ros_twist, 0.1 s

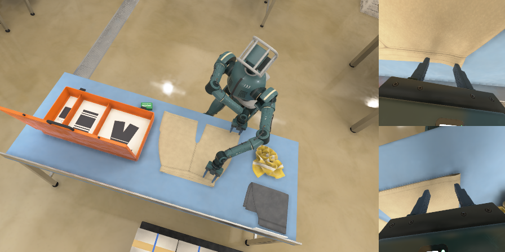R 271 212 40, 14 10 -98, -55 84 1, 60. L 689 340 38, 47 16 -87, -31 95 1, 59. Base. Camera 1261 451 1599, -41 -28 -87, -74 66 14

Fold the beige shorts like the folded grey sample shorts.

right_twist: {linear: {x: 0.000, y: 0.000, z: -0.011}, angular: {x: 0.00, y: 0.00, z: 0.00}}
right_gripper: {position: 0.060}
left_twist: {linear: {x: -0.001, y: 0.000, z: -0.015}, angular: {x: 0.00, y: 0.00, z: 0.00}}
left_gripper: {position: 0.059}
cmd_vel: {linear: {x: 0.000, y: 0.000}, angular: {z: 0.00}}
